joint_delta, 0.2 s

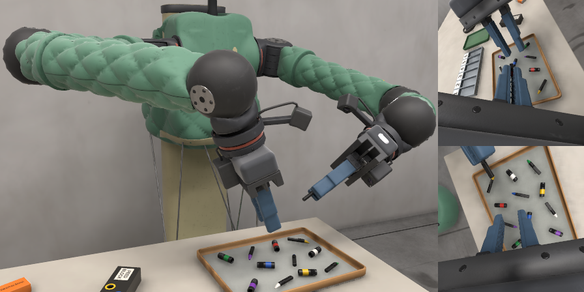R joints 94 42 -97 71 -66 78 -54, 956 -302 71, -3 37 -93, 98 -15 -9, 22. L joints 76 14 -74 69 117 -45 87, 958 -214 100, 8 -90 -42, -77 21 -61, 4. Torso joints 522. Camera 1434 -596 311, -89 40 -23, 41 91 0

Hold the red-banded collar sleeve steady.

R532495447529481486756500 L513542494527530486604496
